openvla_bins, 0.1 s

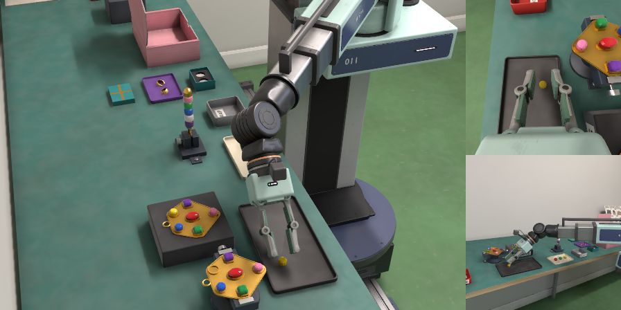R 87 162 1122, 20 96 -20, -97 16 -21, 27. Camera 858, 0 -79 -61

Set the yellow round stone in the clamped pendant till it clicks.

128 128 128 128 128 128 72
